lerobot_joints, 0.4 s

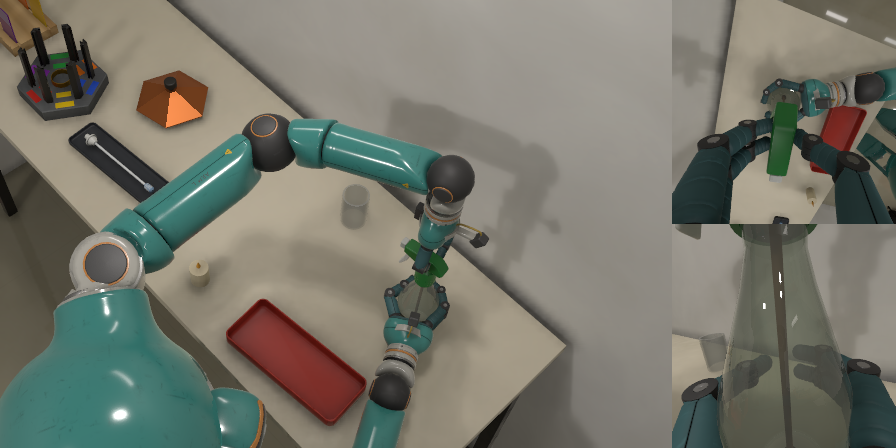R joints 53 4 -51 59 -140 -6 -94, 577 216 98, 60 80 0, 80 -60 -1, 21, tips 0 -21 140, 12 17 139, -12 17 139. L joints 97 50 -66 73 -85 100 -95, 551 180 261, 0 1 -100, -77 -64 -1, 17, tips 0 16 145, 12 -18 146, -12 -20 146. Torso joints 480. Base. Camera 63 -516 1607, 22 50 -84, 94 -33 5
{"right_j1.pos": 52.7, "right_j2.pos": 3.5, "right_j3.pos": -50.7, "right_j4.pos": 59.4, "right_j5.pos": -139.7, "right_j6.pos": -5.7, "right_j7.pos": -93.9, "right_grip.pos": 17, "right_thumb_x.pos": 0.0, "right_thumb_y.pos": -21.1, "right_thumb_z.pos": 140.0, "right_index_x.pos": 11.5, "right_index_y.pos": 16.9, "right_index_z.pos": 139.0, "right_middle_x.pos": -11.5, "right_middle_y.pos": 17.4, "right_middle_z.pos": 138.9, "left_j1.pos": 97.4, "left_j2.pos": 49.7, "left_j3.pos": -66.4, "left_j4.pos": 73.3, "left_j5.pos": -85.4, "left_j6.pos": 100.2, "left_j7.pos": -95.3, "left_grip.pos": 14, "left_thumb_x.pos": 0.0, "left_thumb_y.pos": 15.8, "left_thumb_z.pos": 144.7, "left_index_x.pos": 11.5, "left_index_y.pos": -17.6, "left_index_z.pos": 145.6, "left_middle_x.pos": -11.5, "left_middle_y.pos": -19.7, "left_middle_z.pos": 146.2, "t1.pos": 480.2, "forward.pos": 0.0, "left.pos": 0.0, "turn_left.pos": 0.0}

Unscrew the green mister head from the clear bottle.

{"right_j1.pos": 52.4, "right_j2.pos": 3.2, "right_j3.pos": -50.7, "right_j4.pos": 58.8, "right_j5.pos": -139.8, "right_j6.pos": -6.4, "right_j7.pos": -94.1, "right_grip.pos": 5, "right_thumb_x.pos": 0.0, "right_thumb_y.pos": 8.1, "right_thumb_z.pos": 124.5, "right_index_x.pos": 11.5, "right_index_y.pos": -1.8, "right_index_z.pos": 129.8, "right_middle_x.pos": -11.5, "right_middle_y.pos": -1.2, "right_middle_z.pos": 129.6, "left_j1.pos": 97.7, "left_j2.pos": 50.2, "left_j3.pos": -66.8, "left_j4.pos": 73.6, "left_j5.pos": -84.8, "left_j6.pos": 99.8, "left_j7.pos": -59.0, "left_grip.pos": 2, "left_thumb_x.pos": 0.0, "left_thumb_y.pos": -13.8, "left_thumb_z.pos": 126.8, "left_index_x.pos": 11.5, "left_index_y.pos": 5.4, "left_index_z.pos": 135.6, "left_middle_x.pos": -11.5, "left_middle_y.pos": 8.4, "left_middle_z.pos": 133.5, "t1.pos": 479.7, "forward.pos": 0.0, "left.pos": 0.1, "turn_left.pos": 0.0}
